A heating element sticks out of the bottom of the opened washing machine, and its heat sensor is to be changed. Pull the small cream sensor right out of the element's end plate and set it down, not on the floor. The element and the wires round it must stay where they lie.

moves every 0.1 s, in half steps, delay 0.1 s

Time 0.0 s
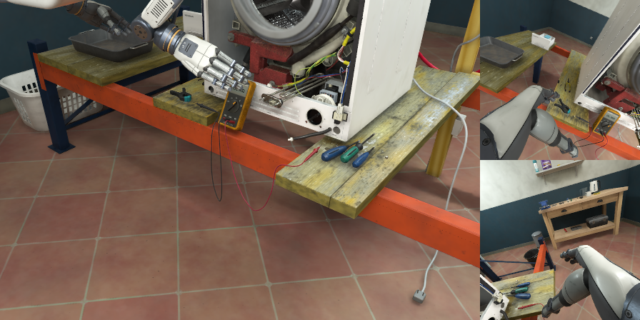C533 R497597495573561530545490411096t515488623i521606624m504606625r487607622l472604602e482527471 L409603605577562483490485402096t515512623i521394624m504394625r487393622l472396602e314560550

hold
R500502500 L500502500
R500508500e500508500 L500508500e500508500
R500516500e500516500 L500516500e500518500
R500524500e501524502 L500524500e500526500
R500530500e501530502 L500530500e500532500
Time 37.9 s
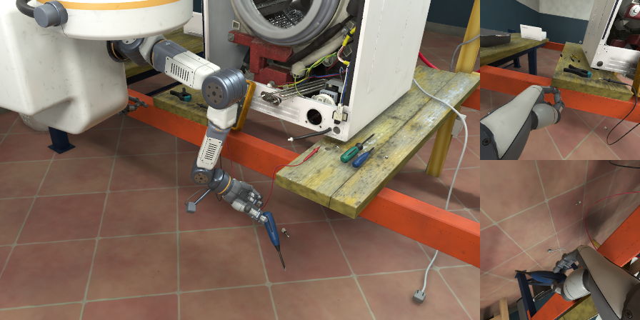C533 R518702484580534451517566574018t515531624i524559625m507567625r490543556l478542551e493602481 L411680603572569491480509402000t533422594i528390622m506460564r490462559l478462555e306631579

R500522500e499522498 L500522500e498522501
R500530500e501530502 L500530500e498530501
R500536500e500536500 L500536500e500536500
R500544500e498542497 L500544500e501542497
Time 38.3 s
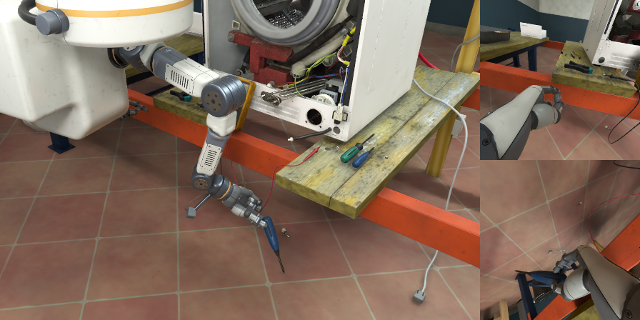C533 R518707484580534451517566574018t515531624i524559625m507567625r490543556l478542551e492607481 L411685603572569491480509402000t533422594i528390622m506460564r490462559l478462555e307635579

R500550500e494548494 L500550500e501544495
R500544500e495544496 L500544500e501542497
R500542500e499540498 L500542500e500540500
R500540500t502528490i497489496m499484493e500540500 L500540500e500540500
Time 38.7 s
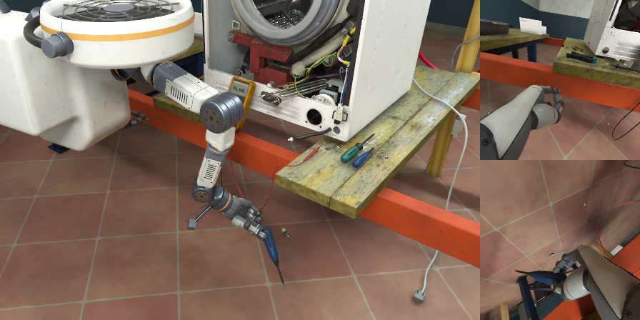C533 R518717484580534451517566573018t515531624i524559625m507567625r490543556l478542551e491617480 L411695603572569491480509402000t533422594i528390622m506460564r490462559l478462555e307645579

R500536500e501536502 L500538500e498538501
R500538500e501538502 L500538500e500540500
R500538500e501538502 L500538500e498540501
R500542500e500540500 L500540500e500542500
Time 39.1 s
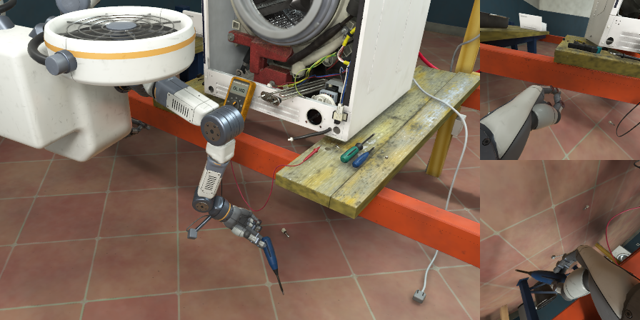C533 R518726484580534451517566574017t515531625i523560625m507566624r490543556l478542551e491625480 L411704603572569491480509402000t533422594i528390622m506460564r490462559l478462555e307653579

R500542500e500542500 L500542500e500542500
R500540500e500540500 L500542500e500542500
R500542500e500542500 L500542500e500542500
R500540500e501540502 L500540500e500540500
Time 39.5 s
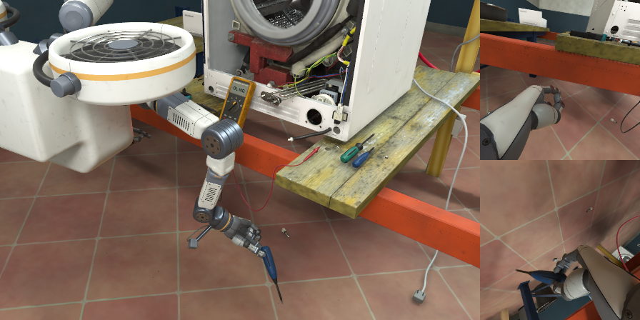C533 R518735484580534451517566574017t515531625i523560625m507566624r490543556l478542551e491635480 L411713603572569491480509402000t533422594i528390622m506460564r490462559l478462555e307663579

R500540500e500540500 L500540500e500540500
R500538500e500538500 L500538500e498538501
R500538500e500538500 L500538500e498540501
R500540500e501540502 L500540500e500540500
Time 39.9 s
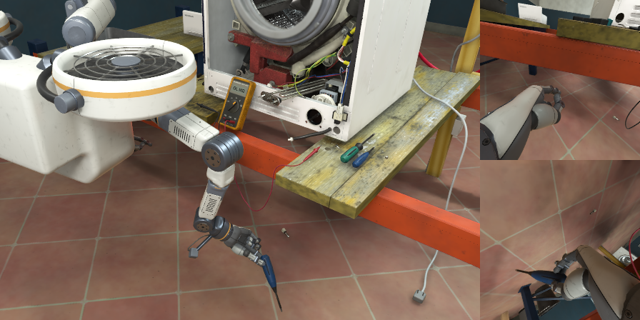C533 R518744484580534451517566574017t515531625i523560625m507566624r490543556l478542551e491644480 L411722603572569491480509402000t533422594i528390622m506460564r490462559l478462555e307671579

R500540500e501540502 L500540500e500540500
R500540500t503528489e500540500 L500542500e500540500
R500540500e499540498 L500542500e500540500
R500540500e499540498 L500540500e500540500
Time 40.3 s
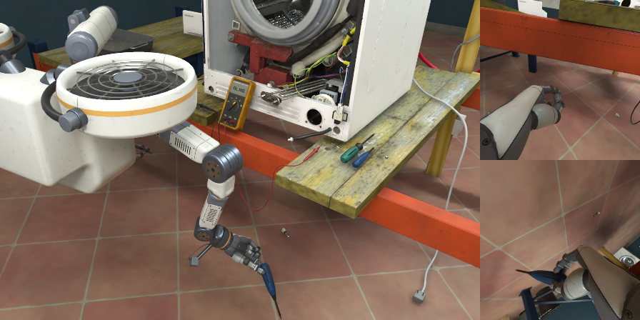C533 R518753484580534451517566574017t515531625i523560625m507566624r490543556l478542551e491652480 L411731603572569491480509402000t533422594i528390622m506460564r490462559l478462555e307680579

R500538500e501538502 L500538500e498540501
R500538500e501538502 L500538500e498540501
R500540500e501540502 L500540500e500540500
R500542500e500542500 L500542500e500540500
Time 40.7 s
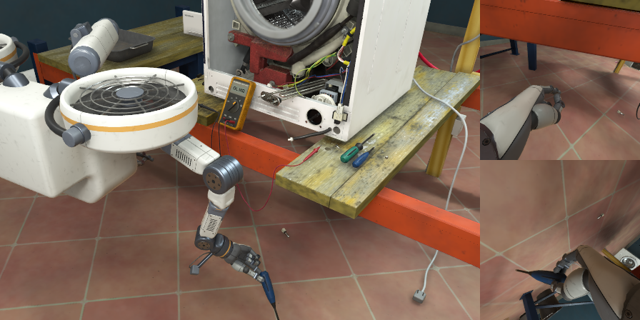C533 R518761484580534451517566574017t515531625i523560625m507566624r490543556l478542551e491661480 L411739603572569491480509402000t533422594i528390622m506460564r490462559l478462555e307689579

R501538502e500538500 L500540500e500538500
R500536500e500536500 L500536500e498536501
R500532500e504532502 L500532500e498536501
R500528500e508528505 L500528500e496534505
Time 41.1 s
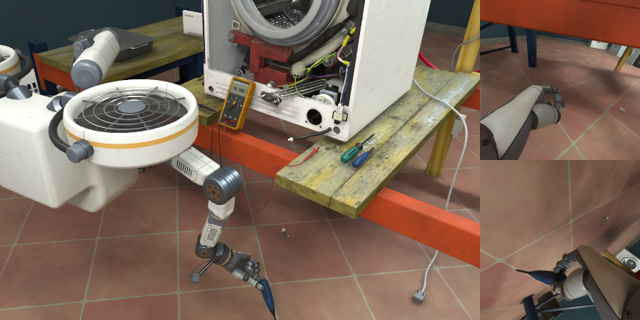C533 R518770484580534451517566573017t515531625i523560625m507566624r490543556l478542551e491669480 L411747603572569491480509402000t533422594i528390622m506460564r490462559l478462555e307697579

R500520500e508520505 L500520500e496526505
R498512501 L500512500e499514503
Le500504500
R500500500
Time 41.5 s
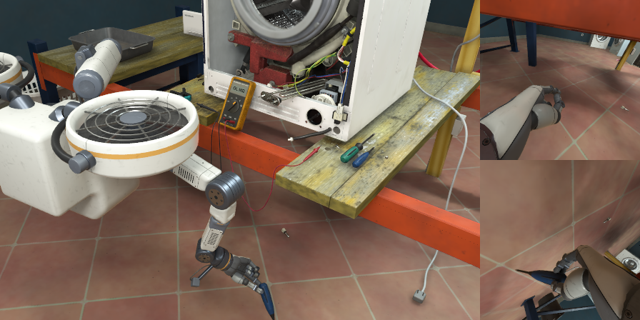C533 R518773484580534451517566574017t515531625i523560625m507566624r490543556l478542551e493674481 L411751603572569491480509402000t533422594i528390622m506460564r490462559l478462555e306703580

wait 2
R503498501503504498500
R507494500510508494500
R510490501517514490500
R511490503521518488500
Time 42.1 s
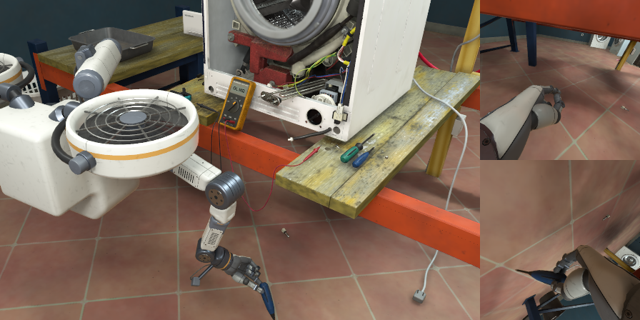C533 R519772484580534450521563575017t515531625i523560625m507566624r490543556l478542551e493674481 L411751603572569491480509402000t533422594i528390622m506460564r490462559l478462555e306703580

R511488507525518487500
R513488511527518486500
R514488515527516486500
R512488521527514486500
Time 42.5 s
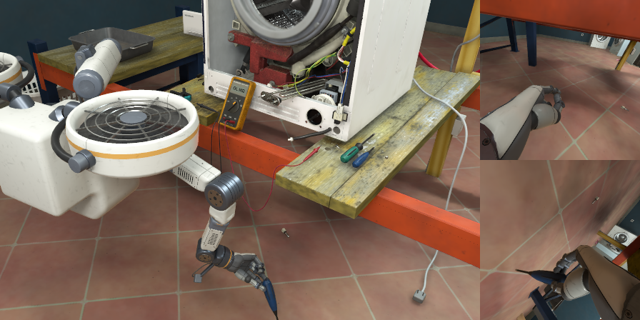C533 R521770486576536446537545581017t515531625i523560625m507566624r490543556l478542551e492674480 L411751603572569491480509402000t533422594i528390622m506460564r490462559l478462555e306703579

R512490528530512487500
R513492534532510488500
R513494541532508491500
R512496551534506491500
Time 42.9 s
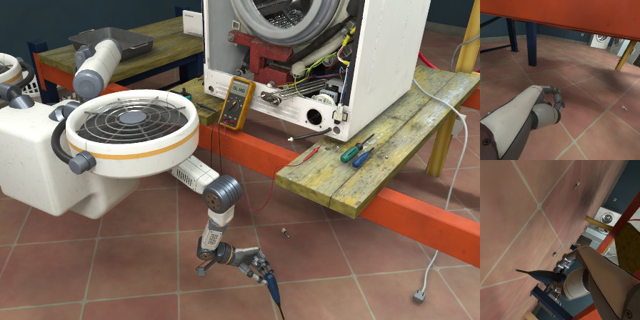C533 R524768491574541447548523585017t515531625i523560625m507566624r490543556l478542551e491676479 L411751603572569491480509402000t533422594i528390622m506460564r490462559l478462555e306703579

R511500558535502493500
R510502564534498494500
R508504572533496497500
R505508579534494498500
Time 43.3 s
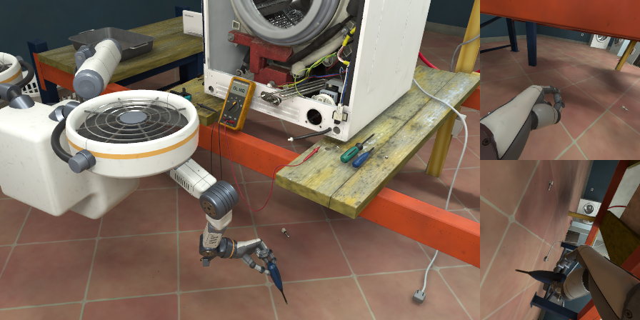C533 R527768506576551459550496586017t515531625i523560625m507566624r490543556l478542551e488682478 L411751603572569491480509402000t533422594i528390622m506460564r490462559l478462555e306703579

R505512583532492499500
R504514589529488502500
R505514590525486499500
R502514590522484498500
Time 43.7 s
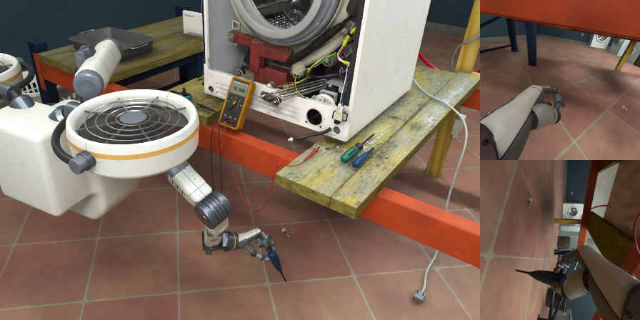C533 R528771523577558474545478586017t515531625i523560625m507566624r490543556l478542551e485689479 L411751603572569491480509402000t533422594i528390622m506460564r490462559l478462555e306703579

R502514594520482498500
R502512594516482500500
R505508595513482499500
R508502593511482498500
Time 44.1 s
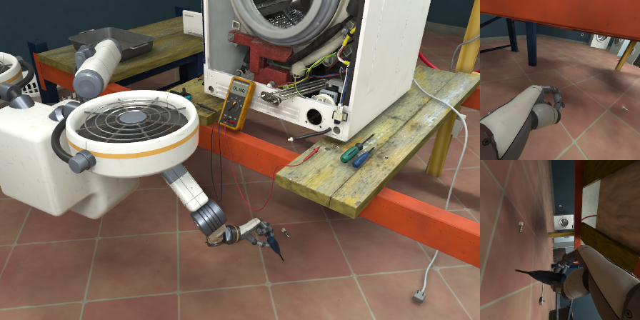C533 R528774547580559494533464587017t515531625i523560625m507566624r490543556l478542551e481702485 L411751603572569491480509402000t533422594i528390622m506460564r490462559l478462555e306703579

R514496594508482498500
R517492592504484495500
R522490592502486496500e510522552
R525490585503488498500t504528489i499489496m498485493
